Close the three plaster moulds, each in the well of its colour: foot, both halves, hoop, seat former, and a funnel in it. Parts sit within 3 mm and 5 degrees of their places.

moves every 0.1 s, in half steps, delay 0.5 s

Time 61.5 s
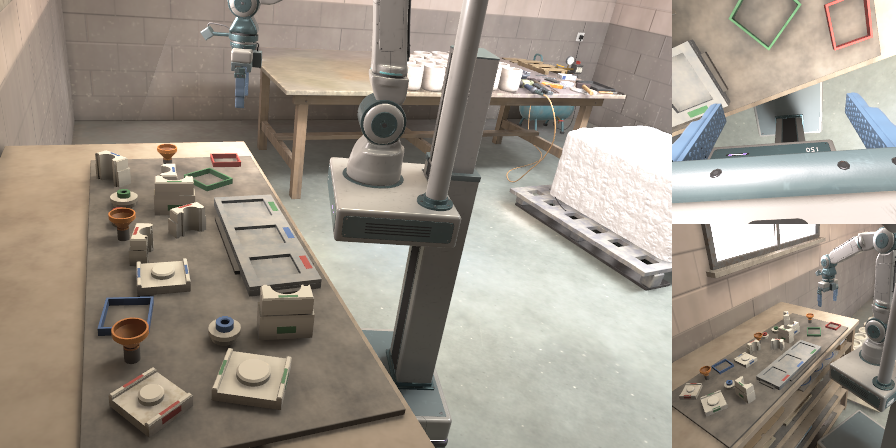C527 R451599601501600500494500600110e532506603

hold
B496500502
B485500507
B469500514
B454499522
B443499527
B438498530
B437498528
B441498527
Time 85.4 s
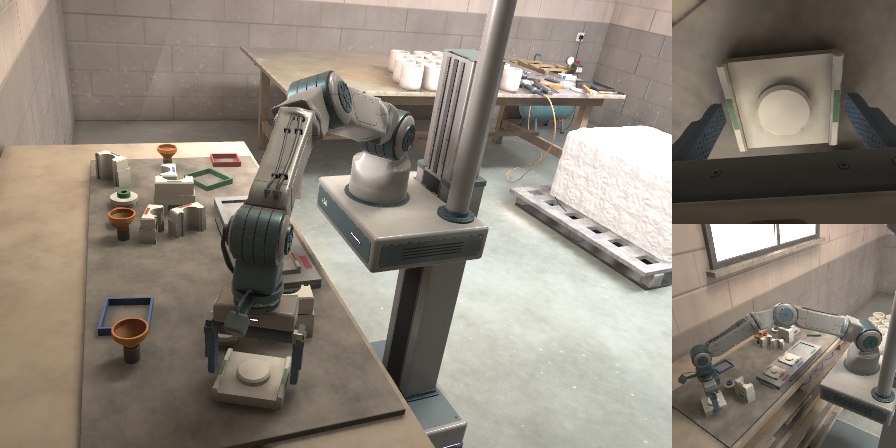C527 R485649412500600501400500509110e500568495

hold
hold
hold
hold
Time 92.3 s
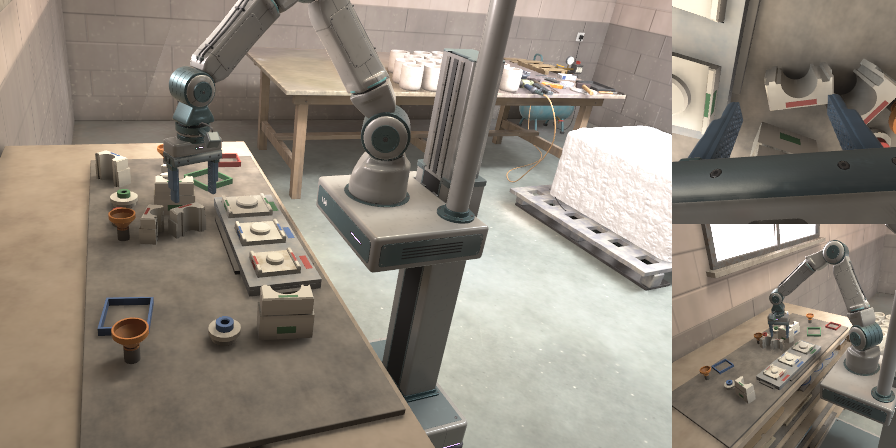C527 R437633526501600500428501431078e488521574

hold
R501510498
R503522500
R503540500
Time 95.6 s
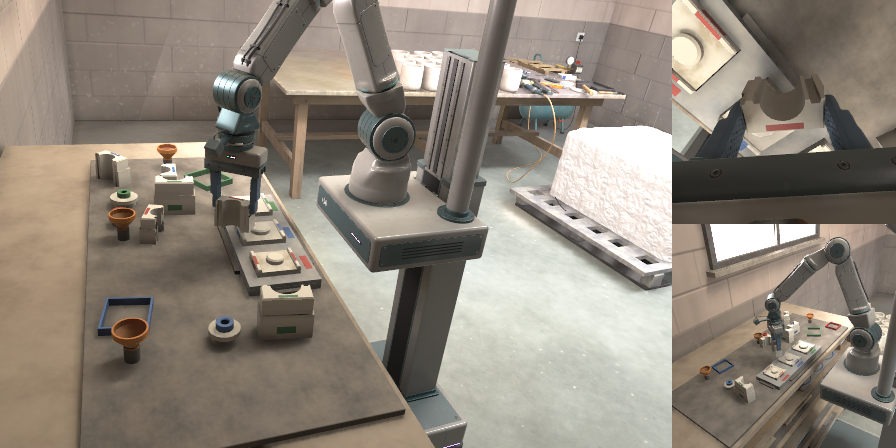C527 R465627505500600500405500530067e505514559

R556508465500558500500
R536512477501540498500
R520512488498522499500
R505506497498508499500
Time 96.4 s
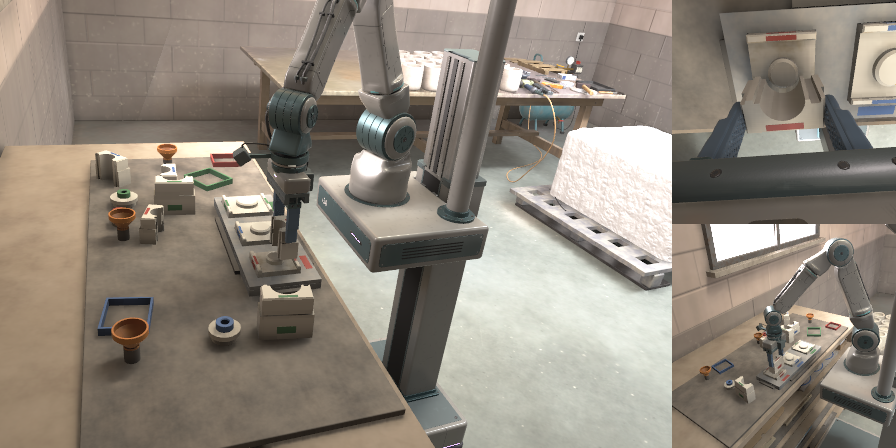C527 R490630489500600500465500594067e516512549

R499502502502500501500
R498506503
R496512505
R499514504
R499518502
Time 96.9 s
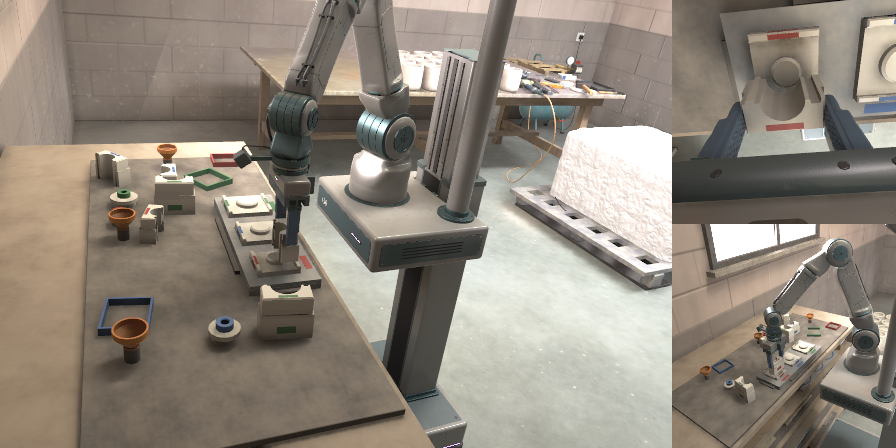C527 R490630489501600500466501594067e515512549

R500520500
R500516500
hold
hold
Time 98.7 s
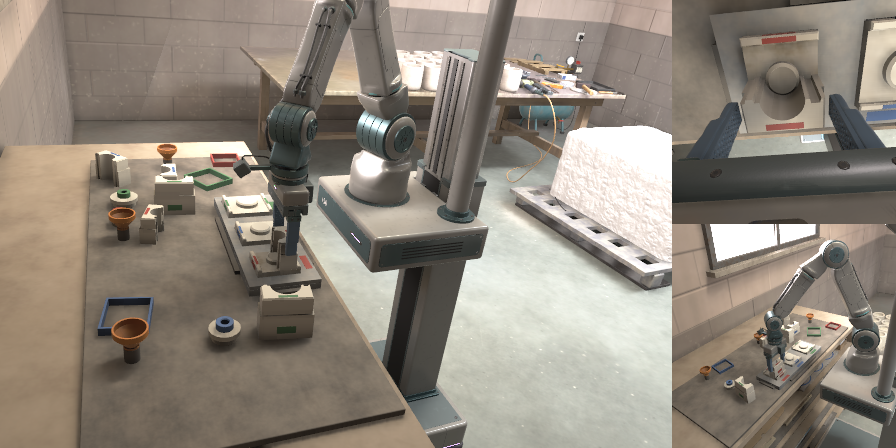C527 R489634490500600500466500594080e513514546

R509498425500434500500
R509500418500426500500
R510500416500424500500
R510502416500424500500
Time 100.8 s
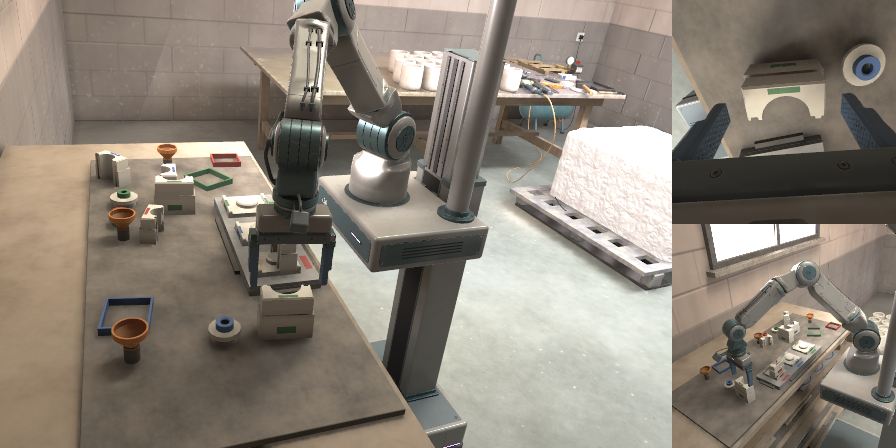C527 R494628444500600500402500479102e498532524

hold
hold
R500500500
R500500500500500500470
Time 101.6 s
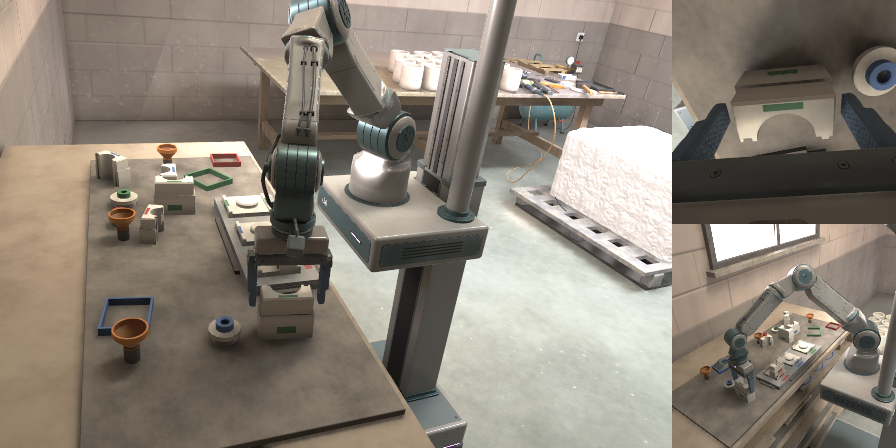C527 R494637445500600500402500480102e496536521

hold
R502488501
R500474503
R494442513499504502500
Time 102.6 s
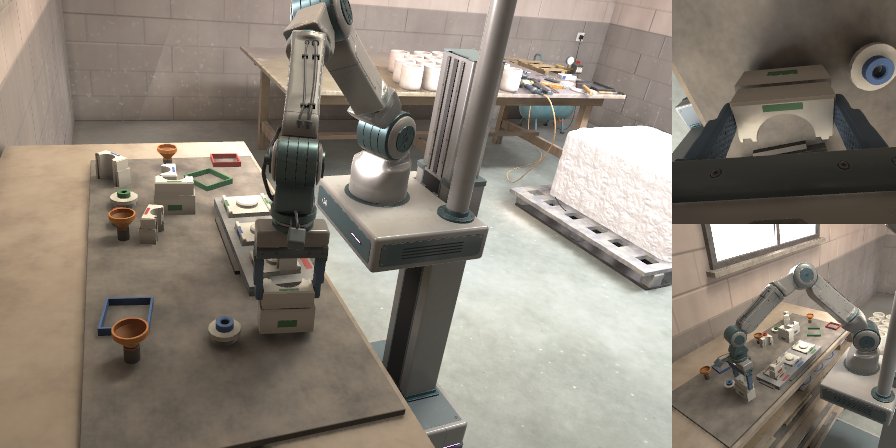C527 R494633445500600500402500481083e497533523

R453488633501552498500
R451498635501554498500
R451498635500554500500
R452498633502552501500
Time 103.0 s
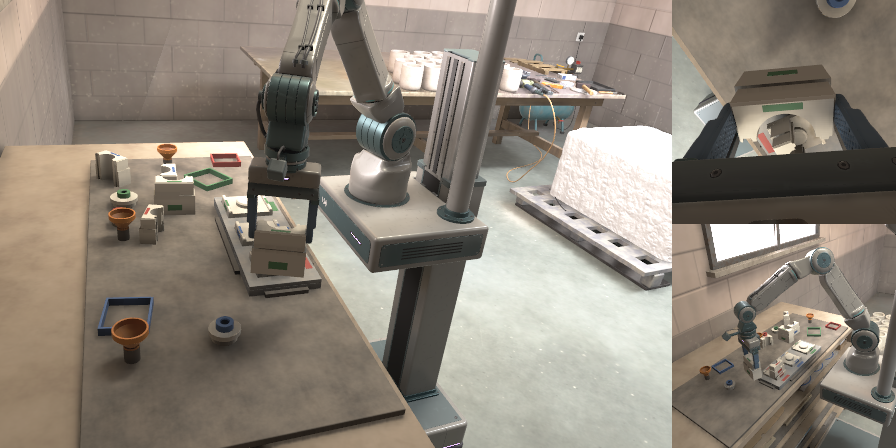C527 R487613466500600500400500509083e506517546

R454498632502552501500
R454498632500552500500
R452500633500552500500
R454512635500552500500
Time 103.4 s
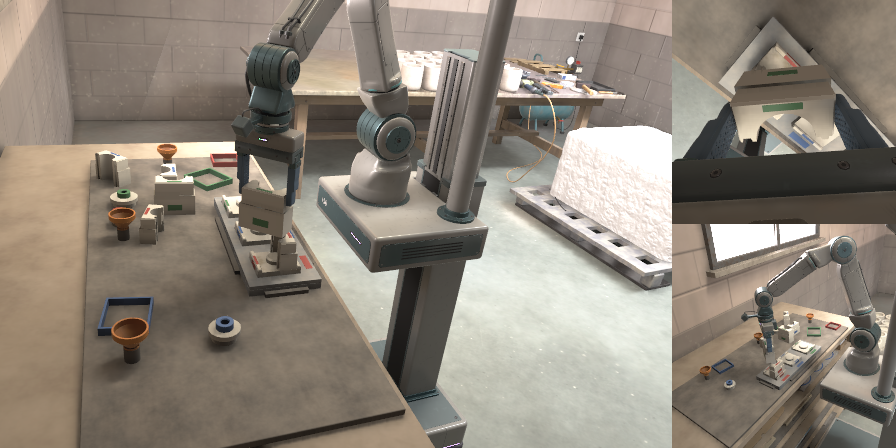C527 R478610492501600500410501544083e518509561

R455528628503550500500
R461552610503544500500
R470566586502534501500
R482558552500520500500
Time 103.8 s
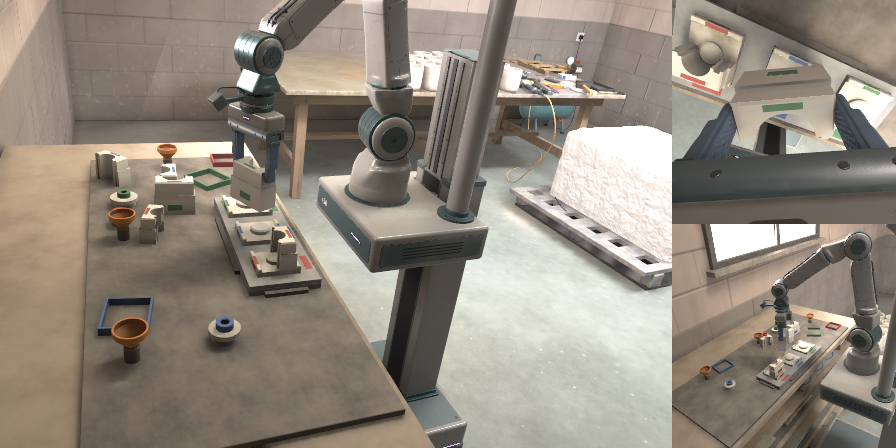C527 R469610519500600499432501573083e527507568

R493536522500510500500
R498514506
R500504500
hold
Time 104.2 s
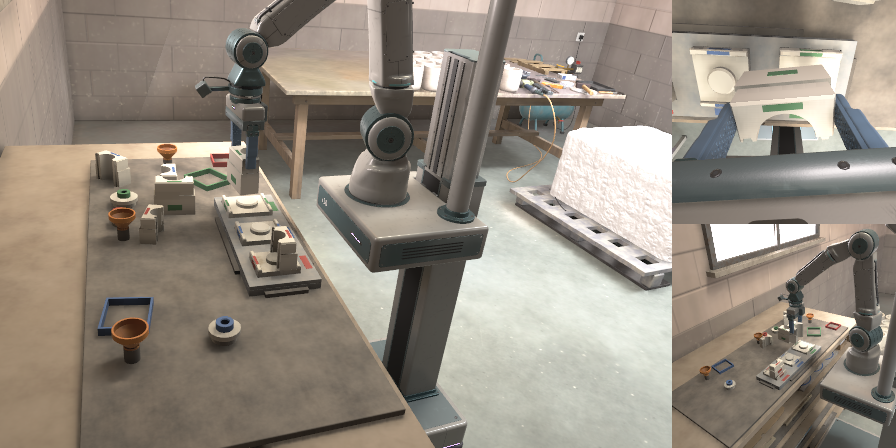C527 R461616540500600500457500590083e526507570

hold
hold
R501504498
R500512497498502499500
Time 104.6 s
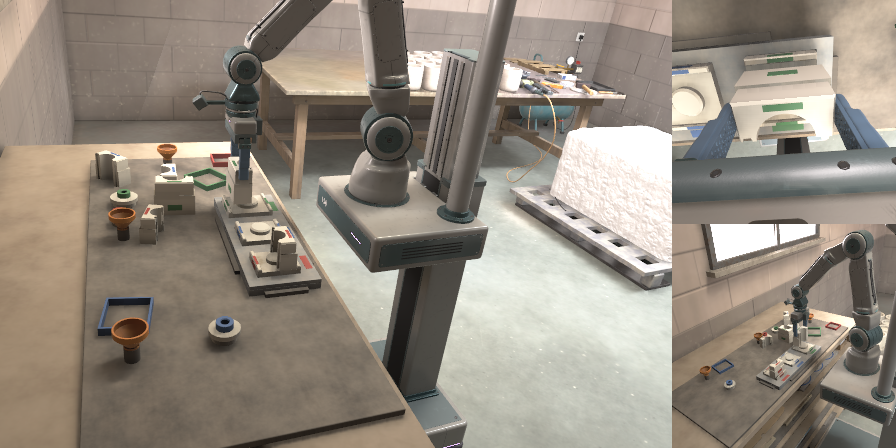C527 R459624547500600500466500594083e520508571

R500516497
R498516499
R501518498
R501518498
R500512500
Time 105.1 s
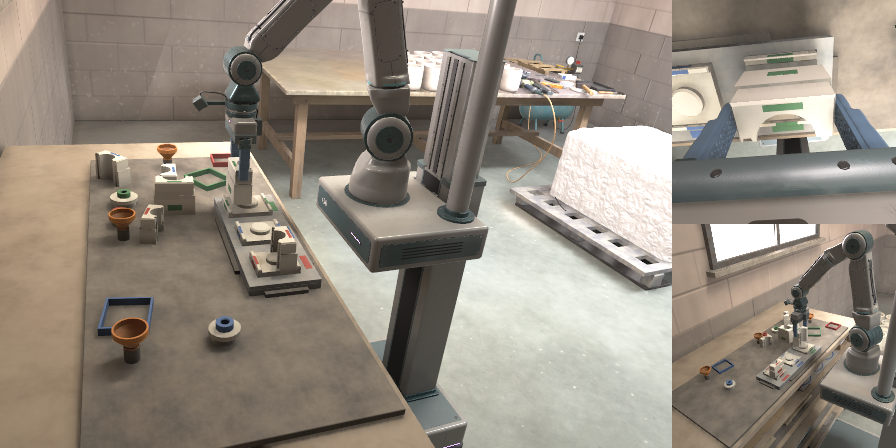C527 R459625547500600500466500594083e520508571

hold
R502502501
hold
hold
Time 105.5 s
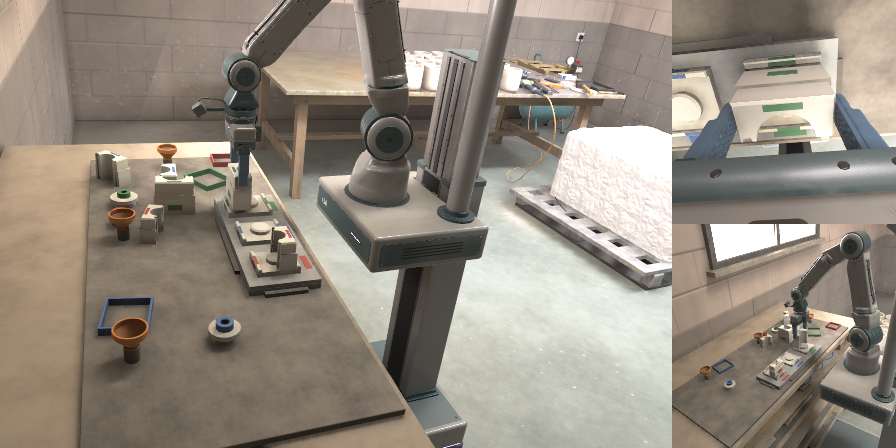C527 R459629546501600499467501594083e516509571

R502504501500500500513
hold
hold
hold
hold
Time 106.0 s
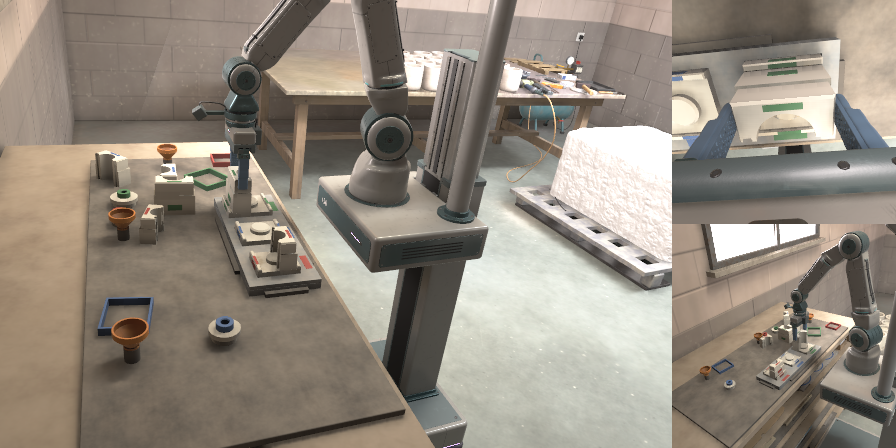C527 R459629546500600499466501594083e516509570

hold
R500486500
R500470500
R499452502
R492446504
R472462513
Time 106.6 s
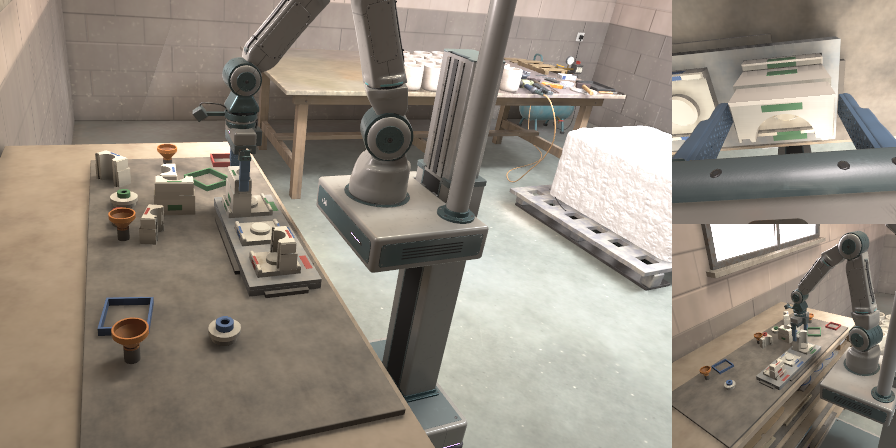C527 R459630547500600500466501594096e516509570

R449484523500502500490
R415498540501504498500
R389500552500504500500
R373504560502504501500
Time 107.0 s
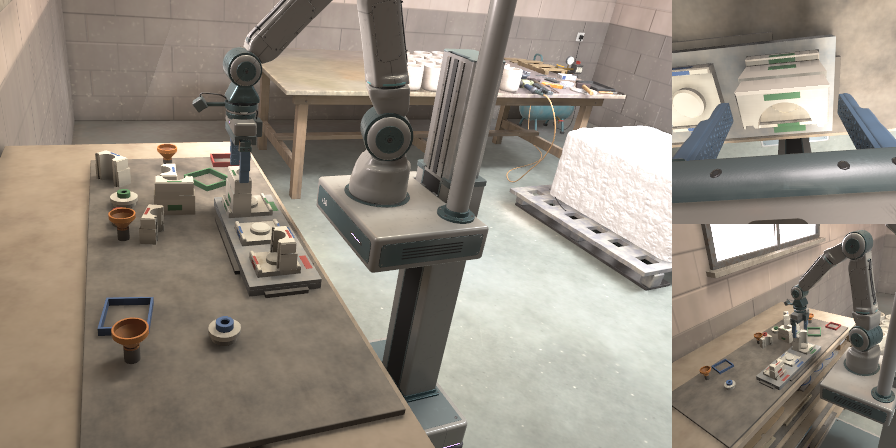C527 R458622547500600499466501594096e522508571

R372512561502504501500
R381534556502506501500e399546524
R397552549
R431552532
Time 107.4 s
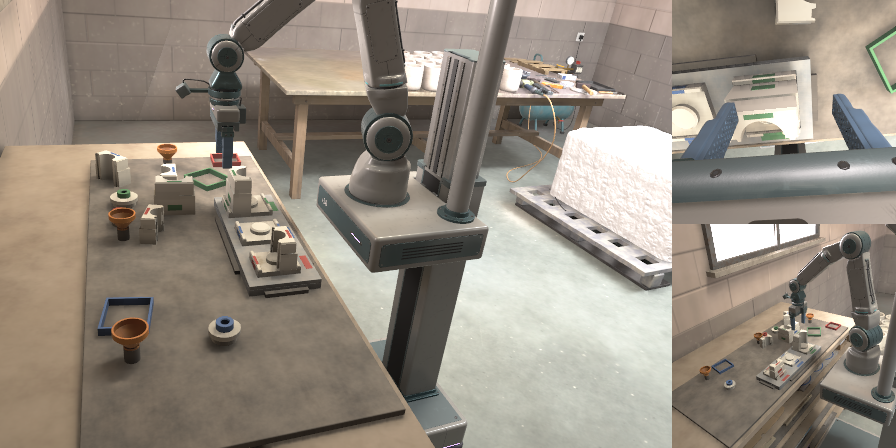C527 R446620552501600500468501595086e516509572

R461538517
R486518504
hold
hold
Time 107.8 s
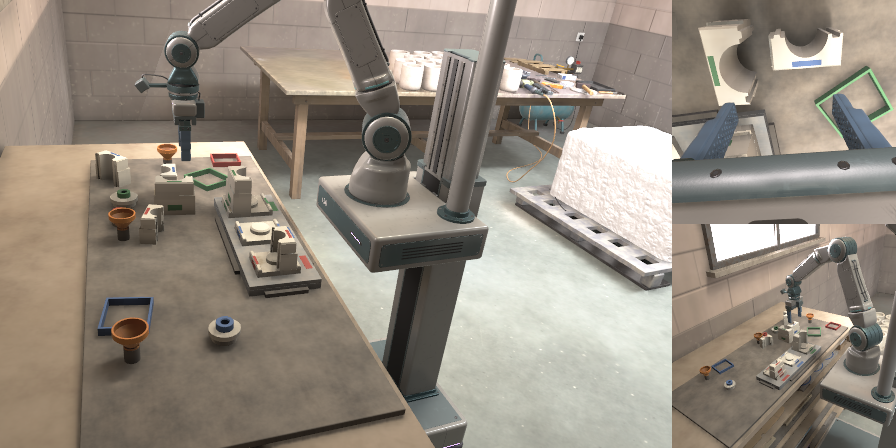C527 R420625565501600500472500596086e492519577

hold
hold
R500510497500502500500
R501524496
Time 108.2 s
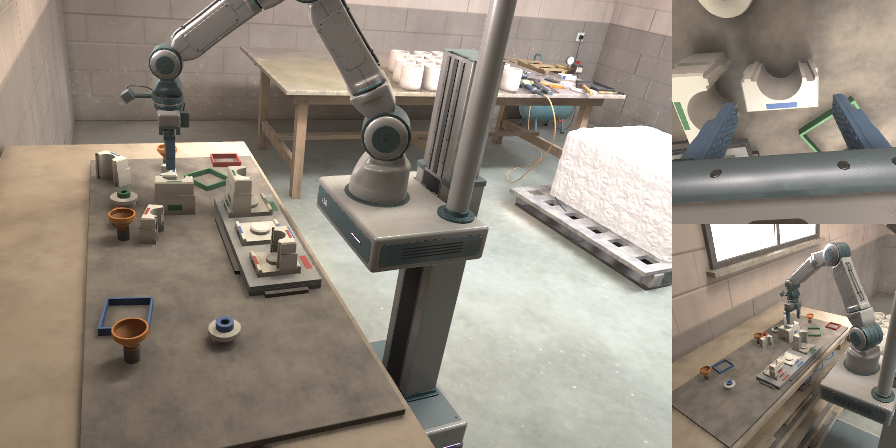C527 R414630567500600500471500596086e486523578

R501540496
R501548498
R500538500
R500522500
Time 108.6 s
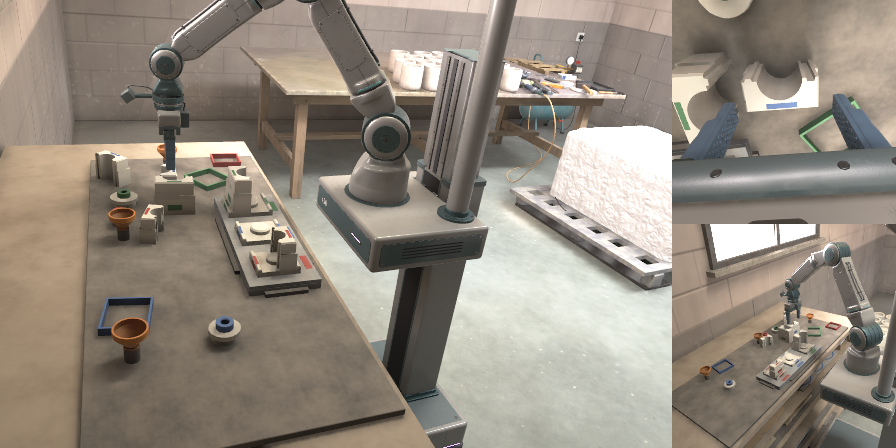C527 R414630567500600500471500596086e486523578

hold
hold
R500500500500500500478
hold
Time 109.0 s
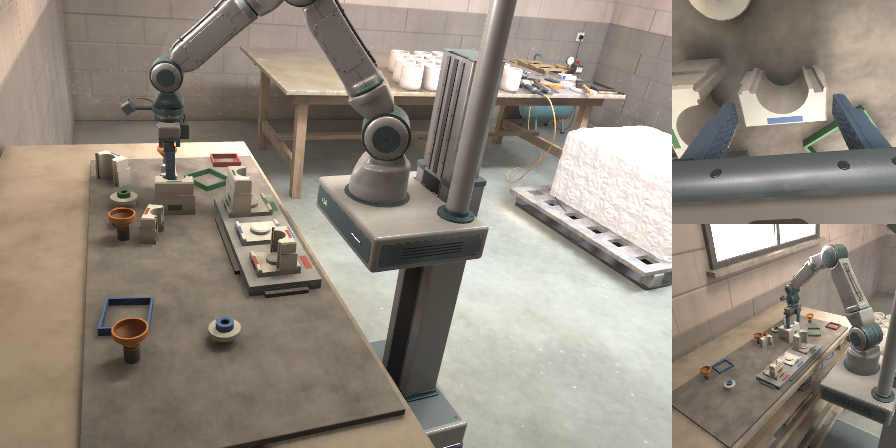C527 R415639567500600500472500596086e482526577

hold
hold
hold
hold
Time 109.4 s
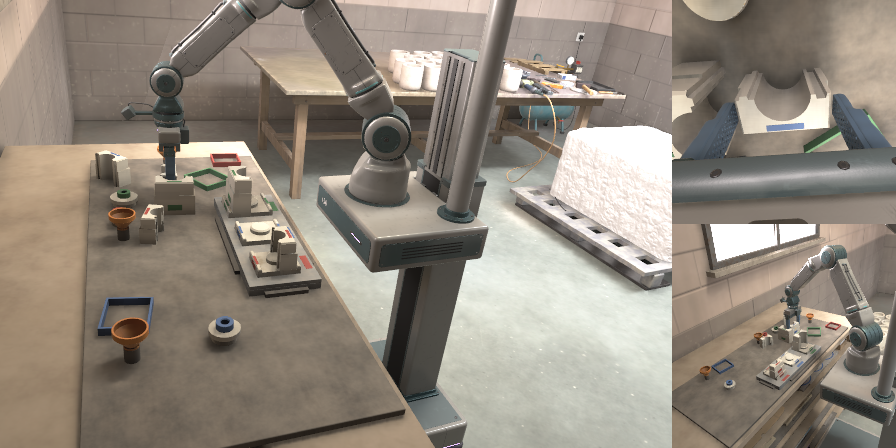C527 R414640567500600500472500596084e482526577

R502488501
R502472501
R500440500
R501416498
R508400493
R520396485
R546398465
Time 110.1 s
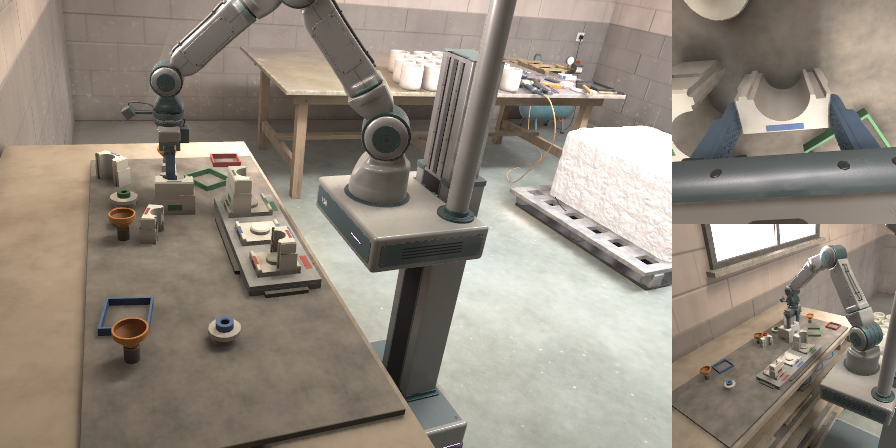C527 R415638567500600500472500596075e483525577

R572406445498498499500
R599434428498496499500
R610462419500496500500
R614486414
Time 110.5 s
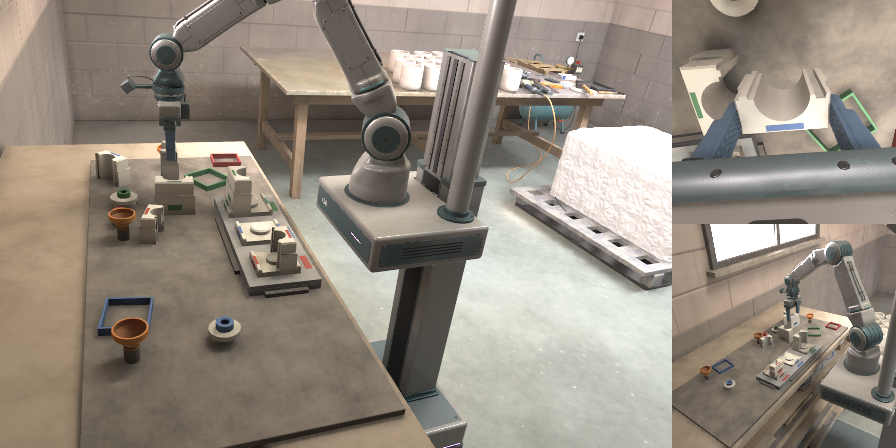C527 R416622566500600500472500596075e489520577

R615494413498496499500
R614498414498496499500
R616500416
R617506414500496500500
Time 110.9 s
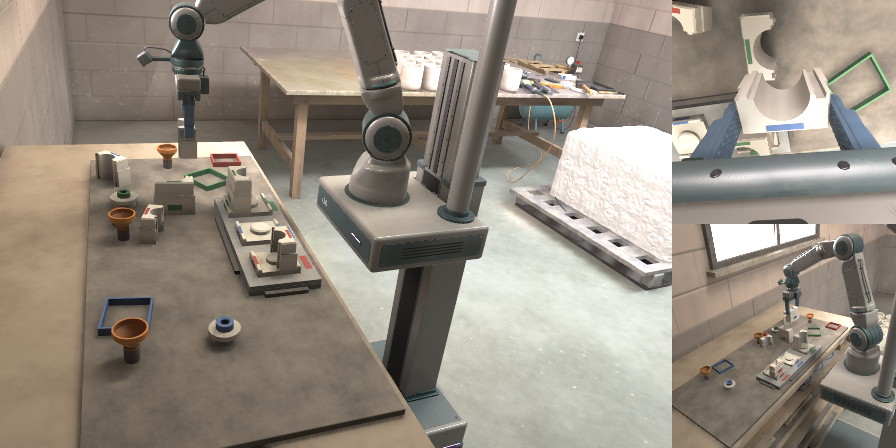C527 R431606555500600500471500596075e506512574

R613516416
R596542428498496499500
R576568443
R549588465
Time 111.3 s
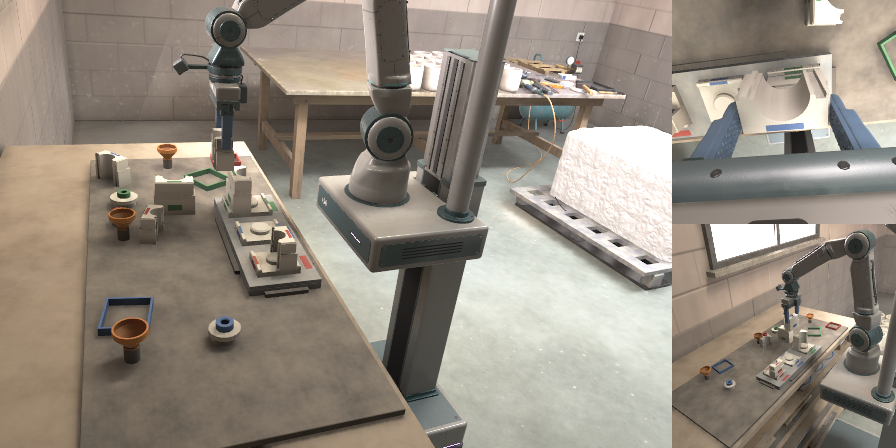C527 R454605538500600500469500595075e523507570

R522588482
R507566495
R501538498
R502514501
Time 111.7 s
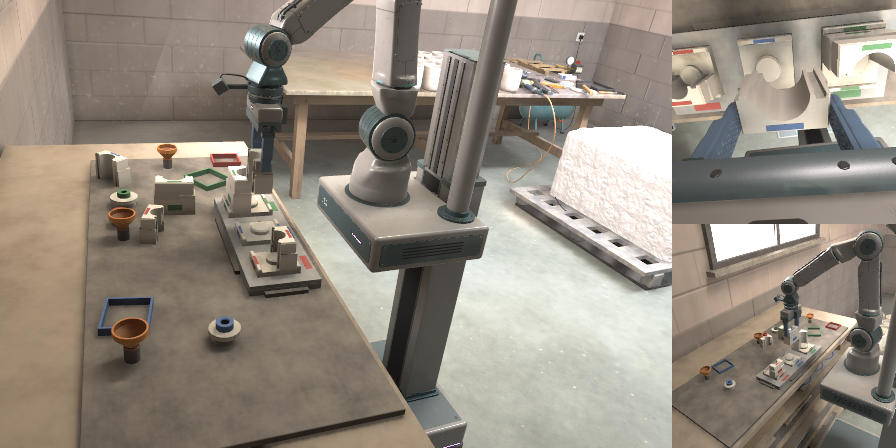C527 R477613521500600500466500594075e533506568

hold
hold
hold
hold
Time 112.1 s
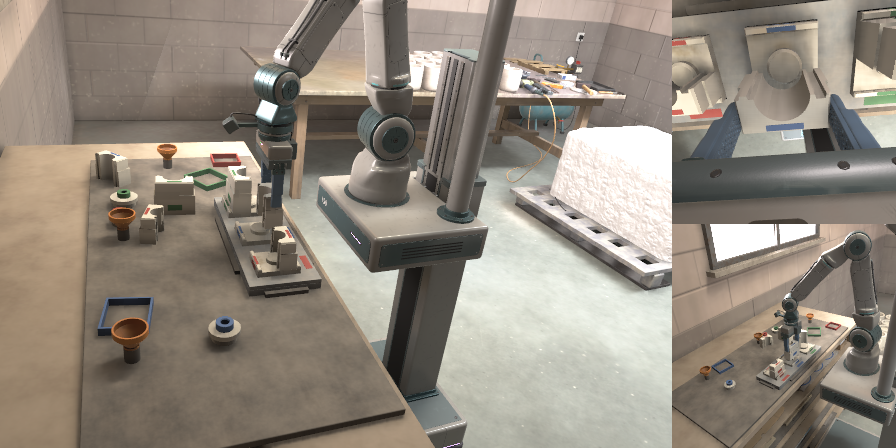C527 R479626519500600500466500594075e525507565

R499504502
R499508502503500500500
R500514503
R499514502
R502518501
R500518500
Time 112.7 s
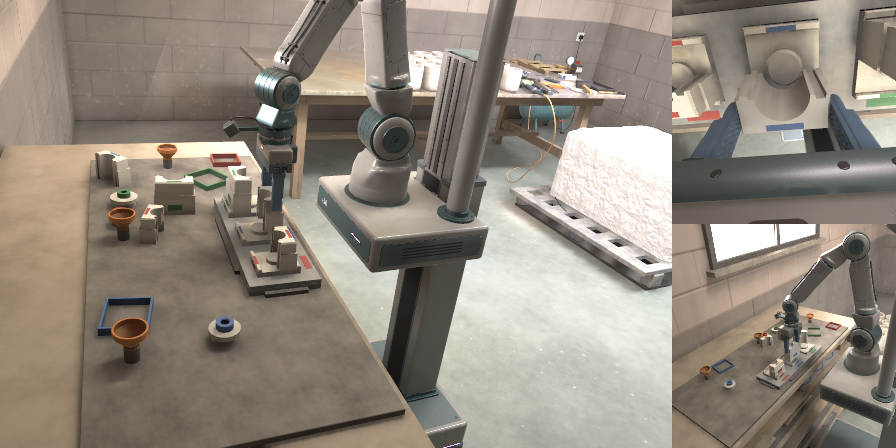C527 R480627519500600499466501594075e523508565

R500514500
hold
hold
R500502500500500500513
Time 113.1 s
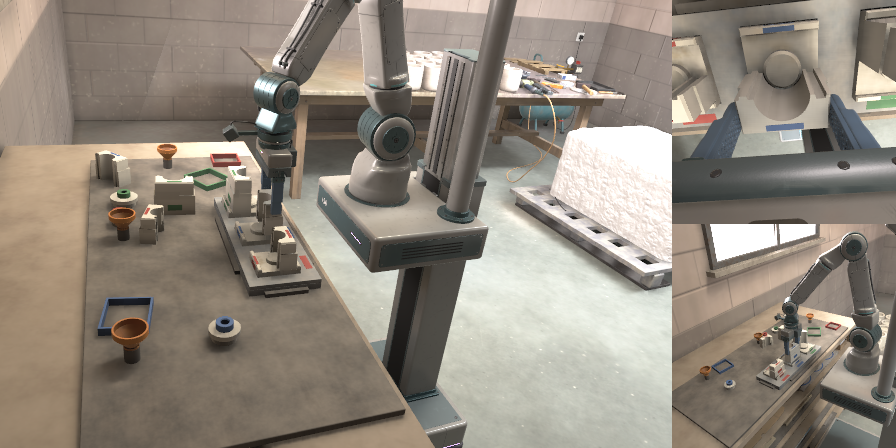C527 R479630519500600501466499594075e520508564

hold
hold
hold
hold
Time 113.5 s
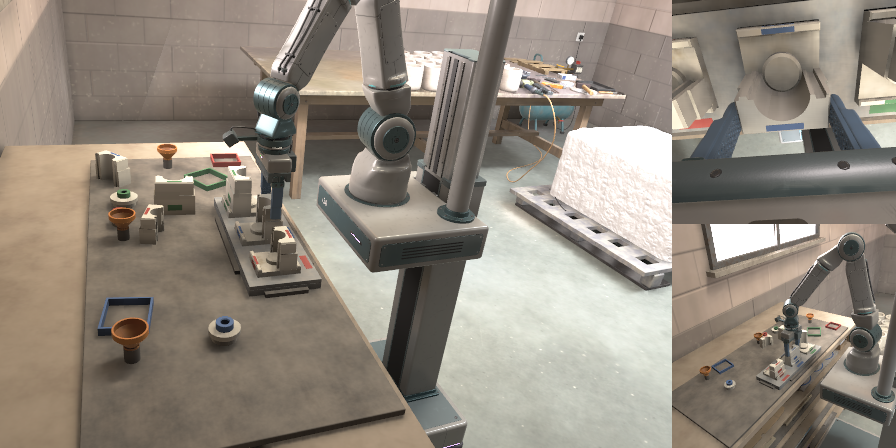C527 R479632519500600501466499594075e519509563

hold
R500490500
R500476500
R500452500
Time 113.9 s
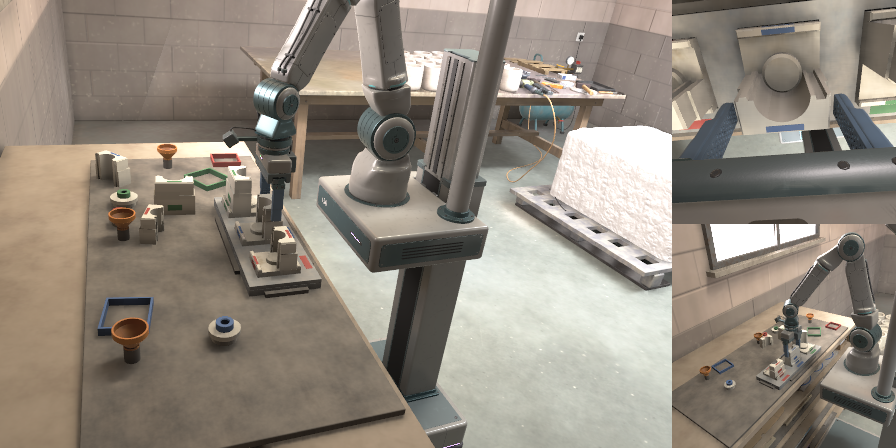C527 R479632519500600501466499594088e519509563

R498436503500502500506
R484444510500512500500
R464466523500524500500
R433486539500542500500
R409496553500560500500
R393500563500572500500
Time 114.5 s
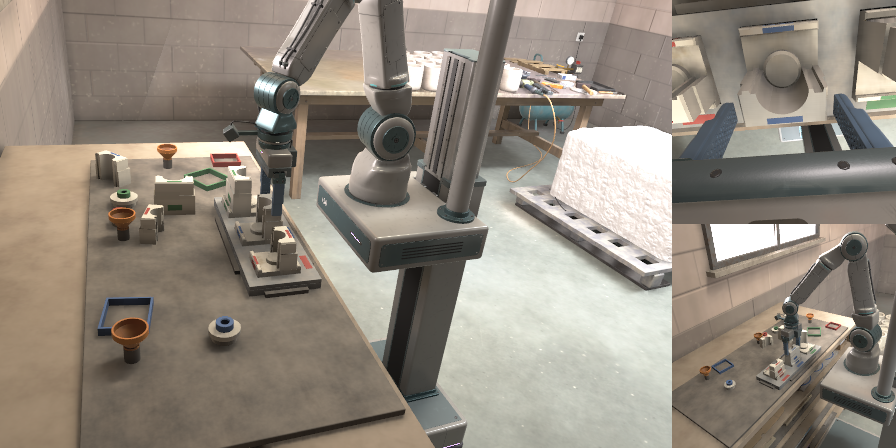C527 R479626519500600501466499594088e525507566

R388502567500576500500
R387500568500576500500e432516512
R387500568500576500500
R386500570500576500500
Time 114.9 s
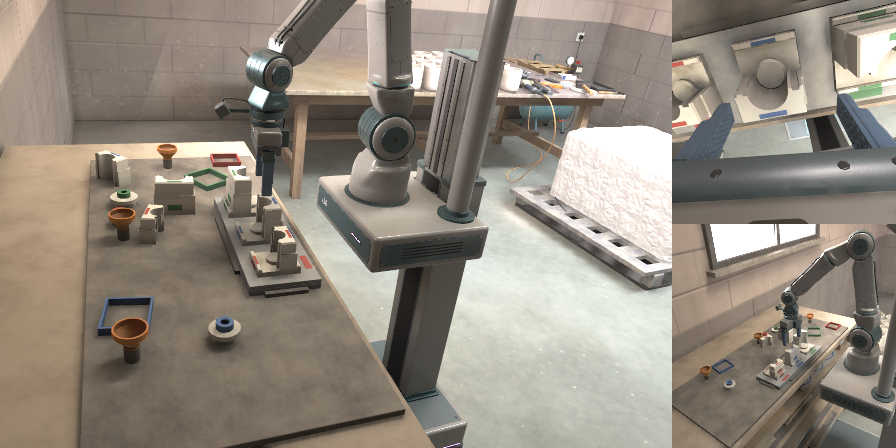C527 R473620523500600501481499598094e526507567

R385502567502576501500
R387500568502576501500
R387500568500576503500
R386500570499576502500
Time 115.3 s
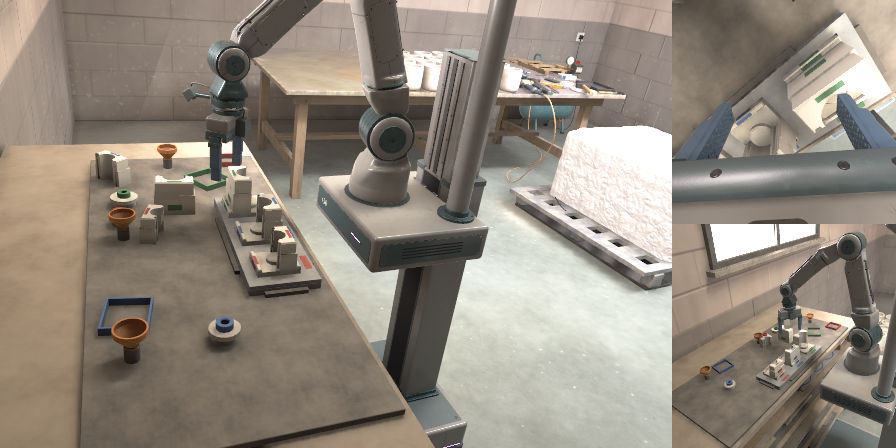C527 R451620536501600500532499595094e514509568

R385500567499576502500
R385502567502576501500
R386502566502576501500
R388506567502576501500
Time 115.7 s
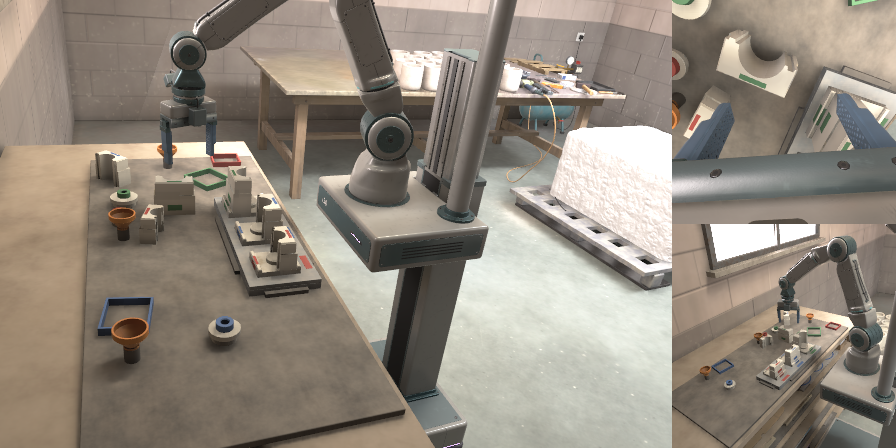C527 R425620551501600500580499560094e496517570

R389516565500576503500
R400536558500568503500
R417554549500556503500
R445550533499536502500
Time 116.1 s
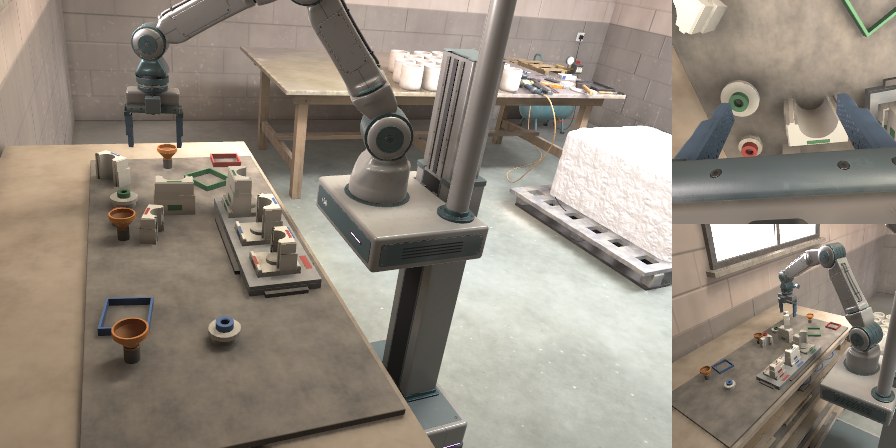C527 R402620565501600500599499511094e480527571

R471534518499520502500
R489514504
R497504500502502501500
hold
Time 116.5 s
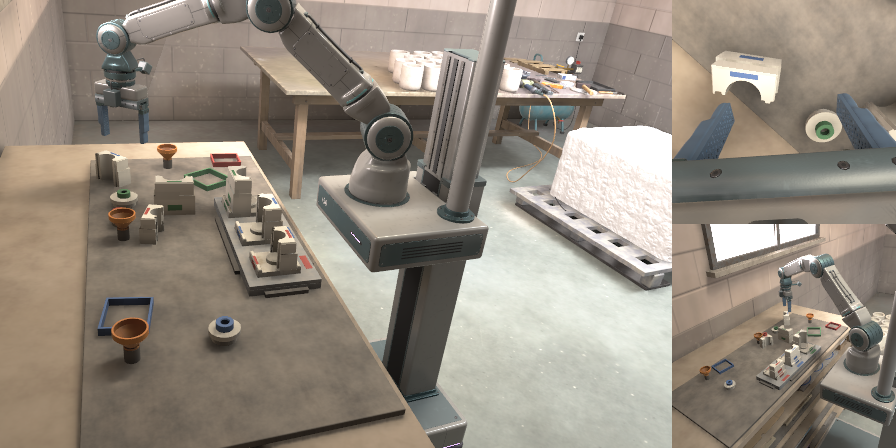C527 R383623576501600500594499466094e467540572

hold
hold
R500512497
R498524496498500499500
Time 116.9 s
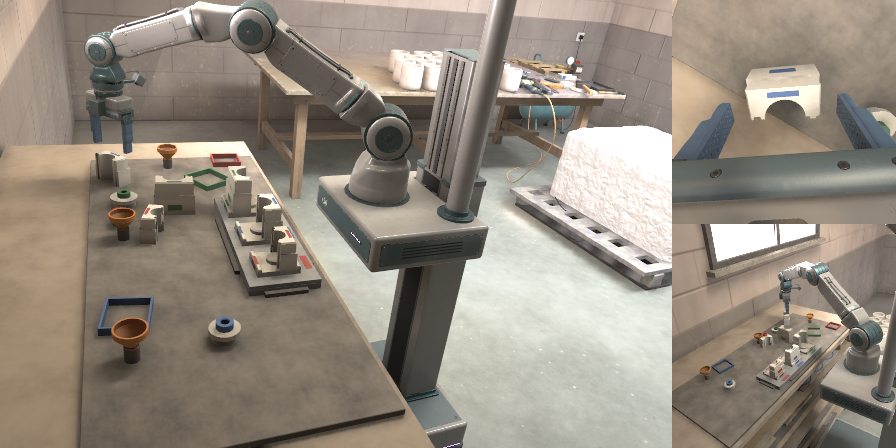C527 R376631581500600500586500450094e460550573

R498540496
R498546499
R502540501
R500522500
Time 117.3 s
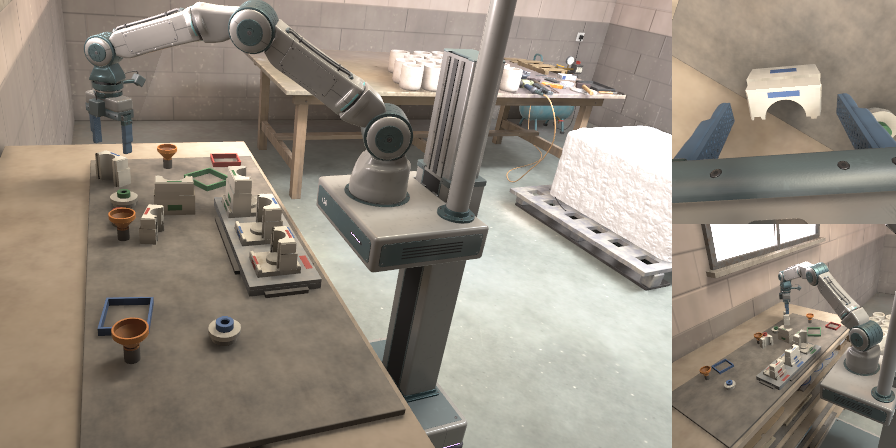C527 R376630581500600500586500450094e460549573

R500506500
hold
hold
R500498500500500500470
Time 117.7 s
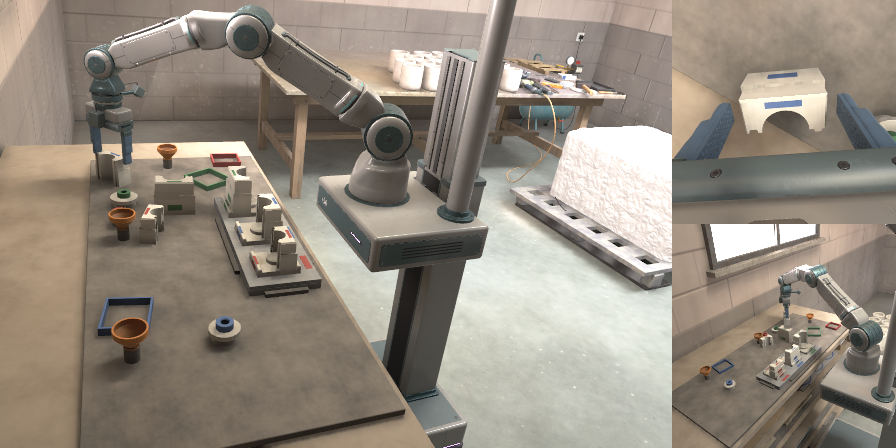C527 R375639580501600500586499450094e458553573

hold
hold
R500500500
hold
hold
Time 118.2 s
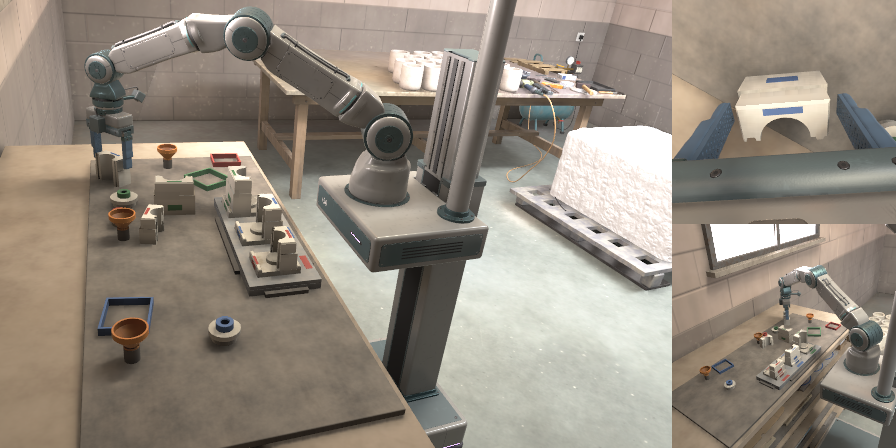C527 R375640580501600500586499450094e458553573

R500488500
R504474498500498500500e511484506
R518442487500486500500e526460503
R540416473500472500500
R565400454500452500500
R587398439500436500500
